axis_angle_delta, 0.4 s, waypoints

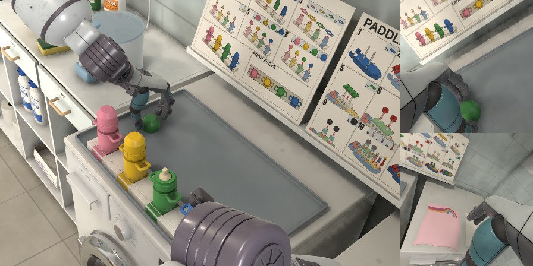R 769 -378 303, 1 0 -100, 100 0 1, 119, tips 21 -14 152, 30 130 154, 6 130 154. L 726 371 42, 1 0 -100, -87 -50 -1, 53, tips 22 -21 153, 34 -94 155, 9 -95 154. Camera 531 -653 912, 23 71 -66, 96 -26 6

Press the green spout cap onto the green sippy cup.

right position: 0.0 0.0 0.0; index: 0.0 0.0 0.0; middle: 0.0 0.0 0.0
left position: 0.0 0.1 -1.3; rotation: -0.25 -0.96 -0.11 0.1; gripper: 2.6; thumb: 0.0 -0.5 0.0; index: 0.0 0.8 0.0; middle: 0.0 0.7 0.0
